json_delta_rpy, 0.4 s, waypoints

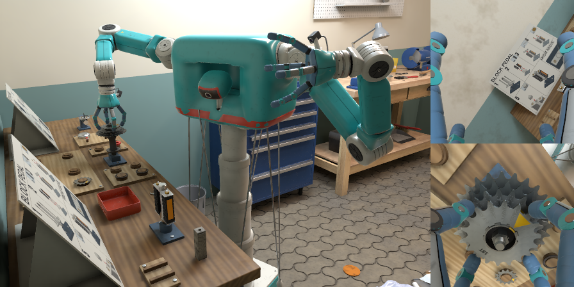R 276 -394 1014, 1 -3 -100, 36 93 -2, 72, tips 0 -44 123, 42 0 123, 0 42 123, -44 0 123. L 371 368 1286, 63 -78 -7, -78 -62 -5, 126, tips 0 73 123, 73 0 123, 0 -73 123, -73 0 123. Base. Camera 1057 740 1397, -74 -58 -34, -61 79 -2

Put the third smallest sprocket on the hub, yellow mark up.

{"right": {"position": {"x": -0.9, "y": 0.2, "z": -3.4}, "grip": 0.46, "thumb": {"thumb_x": 0.0, "thumb_y": 2.3, "thumb_z": -0.6}, "index": {"index_x": -2.9, "index_y": 0.0, "index_z": -0.3}, "middle": {"middle_x": 0.0, "middle_y": -2.0, "middle_z": 0.0}, "ring": {"ring_x": 4.0, "ring_y": -1.0, "ring_z": -1.0}}, "left": {"position": {"x": 0.1, "y": 0.1, "z": 0.0}}}
